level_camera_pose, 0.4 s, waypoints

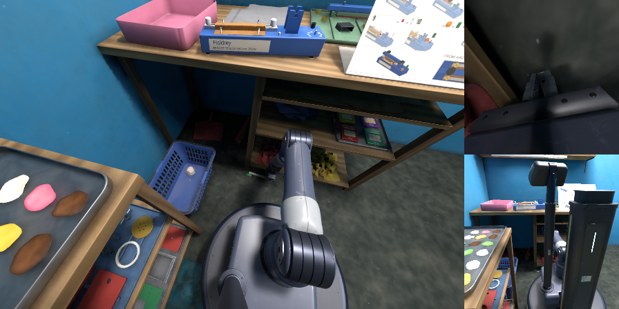R 263 1019 461, 0 100 1, -33 1 -94, 15. Base. Head 14 56. Camera 1045, 0 84 55, 100 0 0
R566755365500600501467501406015 B500500500 E500500

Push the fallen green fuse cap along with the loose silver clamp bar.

R565755361500600501469501405000
